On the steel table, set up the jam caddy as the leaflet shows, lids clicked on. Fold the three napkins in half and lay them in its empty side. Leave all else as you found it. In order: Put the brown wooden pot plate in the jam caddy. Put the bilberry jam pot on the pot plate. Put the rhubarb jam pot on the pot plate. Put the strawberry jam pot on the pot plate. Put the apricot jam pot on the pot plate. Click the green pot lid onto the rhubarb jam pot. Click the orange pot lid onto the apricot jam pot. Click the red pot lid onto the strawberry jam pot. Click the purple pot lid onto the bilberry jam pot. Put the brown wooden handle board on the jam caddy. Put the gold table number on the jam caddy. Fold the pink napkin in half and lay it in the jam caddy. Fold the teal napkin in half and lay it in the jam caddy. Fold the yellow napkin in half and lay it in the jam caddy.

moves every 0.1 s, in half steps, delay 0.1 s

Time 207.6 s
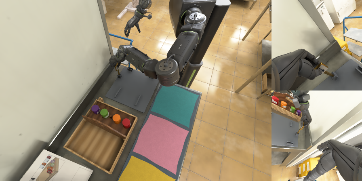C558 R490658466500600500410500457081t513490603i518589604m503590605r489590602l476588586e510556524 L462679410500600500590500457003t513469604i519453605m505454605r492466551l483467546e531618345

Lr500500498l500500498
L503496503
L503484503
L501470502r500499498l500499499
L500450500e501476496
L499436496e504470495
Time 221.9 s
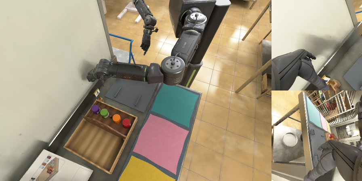C558 R508687456459591494514500401056t513492604i513585605m505536563r491534556l482533550e499628550 L441662371490599496582506443056t513507604i513414605m505463563r492466555l482467550e536613341

Rt500511502i500491502m500500499r500500499l500500499 L565502608489530516500t500499500i500503501
Rt500503500i500497500r501500500l500499500 L564502610489530516500t500495501i500508502m500500499r500500499l500500499
Rt500510502i500488502r500500499l500500499 L565502608487530515500t500499500i500503500m501500500r500499500l500500501
Rt501524501i501475500m500500497r500500498l500500498 L565502608487530515500t500496500i500502500m501500500r500500501
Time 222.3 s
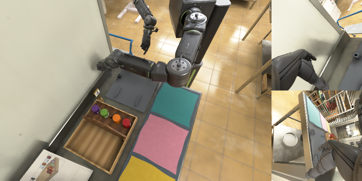C558 R508687456459591494513500401046t513499605i513579606m505536562r492534555l482532550e499628550 L451663389479597491570509429049t513503605i512420606m505463562r492466555l482467549e540613339

Rt500499500i500499500m500500501r499500500l500501500 L565502608489530516500i500500499m500500501r500500501l500500501e495500503
Rt500511500i500490500m500500499r500500499l500500499 L563504608490530514500i500503499m499500500e488502505
Rt499495497i499507498m500500502r500500501l500500501 L560506609489530516500t500497500e476502512
Rt500494499i500505499 L556514610487532515500t500497500i500504500e466510515
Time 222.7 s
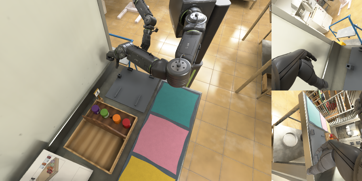C558 R508687456459591494513500401028t513511607i513566607m505536561r492534554l482533549e499628550 L461664407468594489556509417045t513500605i513423605m505463562r492466556l482467551e539613340

Rt501516496i502485496m500500499r500501499l501500500 L547524611487532515500
Rt500496499i500505499m500500501r500500501l501500501 L537534611487532515500t500497499i500503500
L525544609489530516500t500497500
Rt500495499i499507500m500500501l500500501 L517554607489530518500t500497500i500502500
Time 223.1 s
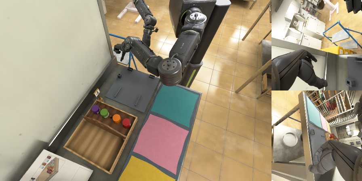C558 R508687456458591494513500401030t513510605i513569605m505536562r492534555l482533550e499628550 L467669426458590488539506408039t513497604i513426605m505463562r492466556l482467551e530618345

Rt500495500i500504500 L510562603489530518500t500496500i500505500r500500499l501500499
Rt500499500i500501500 L505564599489530516500t500490500i500511500m501500497r500500497l501500498
Ri500502500 L504558588490526514500t500501500i500501500m501500500r500500499l501500500
Ri500499500 L504550574492522512500t500501500m500500501r500500501
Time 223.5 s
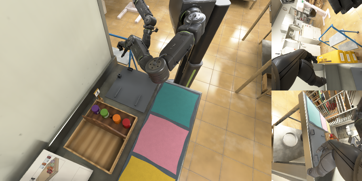C558 R508687456458591494513500401036t513506605i513573605m505536563r492533556l482533550e499628550 L468679443448585490522502402029t513490605i513433605m505463561r492466554l482467549e519627355

Rt500501500i500499500 L503536555493516508500t500503500l500500501
L503524540496512507500
L502514521
hold
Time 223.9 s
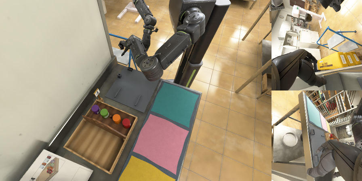C558 R508687456458591494513500401034t513507605i513572605m505536563r492533556l482533550e499628550 L468685451443582492514500401034t513493605i513429605m505463563r492466556l482467550e515631361

hold
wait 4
L501500498
hold
hold
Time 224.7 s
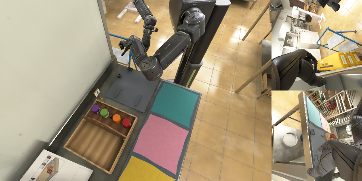C558 R508687456459591494513500401034t513507605i513572605m505536563r492533556l482533550e499628550 L468685451443582492514500401034t513493605i513429605m505463563r492466556l482467550e515631361

hold
hold
B498501499
B492502495
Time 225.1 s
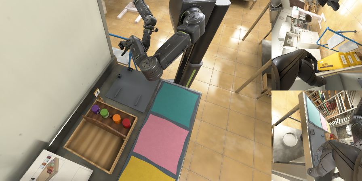C558 R508687456459591494513500401034t513507605i513572605m505536563r492533556l482533550e499628550 L467685450443582492514500401034t513493605i513429605m505463563r492466556l482467550e515631361

L504498499 B485505490
R508498500 B477508485
B470510480
B463512475
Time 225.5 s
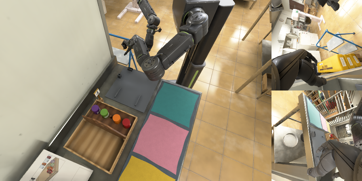C558 R518687457458591496509500400034t513507605i513572605m505536563r492533556l482533550e513628551 L477685453443582495509500400034t513493605i513429605m505463563r492466556l482467550e520631361

B457514471
B451517468
B447519465
B443520462
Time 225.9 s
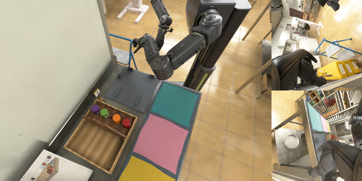C558 R539687457458591500499500400034t513507605i513572605m505536563r492533556l482533550e543628551 L497685457443582500500500400034t513493605i513429605m505463563r492466556l482467550e532631362

B439521460
B436522458
B435523457
B434523456
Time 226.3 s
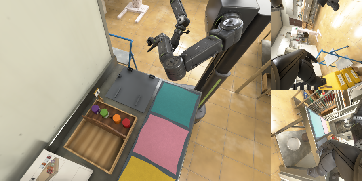C558 R566687454458591505487500401034t513507605i513572605m505536563r492533556l482533550e582628546 L526685459443582508487500401034t513493605i513429605m505463563r492466556l482467550e547631360

B434523456
B436523457
B438523458
B440521460
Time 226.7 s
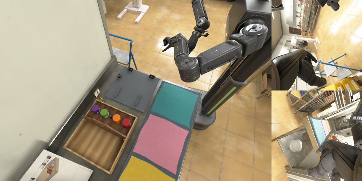C558 R594687447459591511473500404034t513507605i513572605m505536563r492533556l482533550e622628536 L554685457445582515474500404034t513493605i513429605m505463563r492466556l482467550e563631357

B443520462
B447518465
B452516468
B458514472
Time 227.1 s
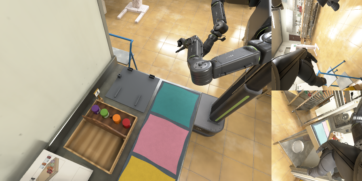C558 R614687439461591515464500407034t513507605i513572605m505536563r492533556l482533550e647628527 L575685454446582521464500407034t513493605i513429605m505463563r492466556l482467550e572631353

B464512476
B471510481
B478507486
B486505491
